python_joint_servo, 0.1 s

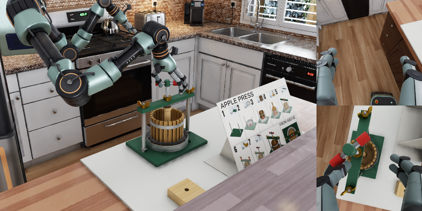R joints 22 46 103 59 -99 71, 538 -390 297, 32 21 -92, 55 -83 0, 80, tips 0 -47 145, 12 51 147, -12 50 147. L joints 26 5 121 4 -104 92, 594 258 367, 68 3 -74, 1 -100 -3, 126, tips 0 75 145, 12 -74 147, -12 -74 147. Torso joints 927. Base. Camera 95 -1455 746, 32 85 -42, 94 -35 0
right.servo_j([0.377, 0.803, 1.804, 1.036, -1.730, 1.232])
right.gripper.move(0.080)
right.move_thumb(0.000, -0.047, 0.145)
right.move_index(0.012, 0.051, 0.147)
right.move_middle(-0.012, 0.050, 0.147)
left.servo_j([0.452, 0.093, 2.111, 0.063, -1.818, 1.600])
left.gripper.move(0.126)
left.move_thumb(0.000, 0.075, 0.145)
left.move_index(0.012, -0.074, 0.147)
left.move_middle(-0.012, -0.074, 0.147)
torso.move(0.927)
base.move(0.000, 0.000, 0.000)

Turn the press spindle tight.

right.servo_j([0.447, 0.649, 1.793, 0.901, -1.822, 1.220])
right.gripper.move(0.086)
right.move_thumb(0.000, -0.053, 0.145)
right.move_index(0.012, 0.050, 0.146)
right.move_middle(-0.012, 0.051, 0.146)
left.servo_j([0.454, 0.096, 2.104, 0.066, -1.814, 1.601])
